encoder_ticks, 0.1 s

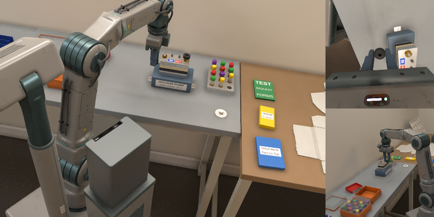R joints 75 7 -6 89 1 85 -109, 133 -428 159, -1 1 -100, 47 -88 -1, 26. Torso joints 306. Base. Camera -530 353 931, 43 -56 -70, -73 -67 9
2897,2128,1977,3056,2054,3012,806,26,306,0,0,2048

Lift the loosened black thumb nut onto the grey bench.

2875,2097,1957,3160,2048,2938,1069,18,306,0,0,2048
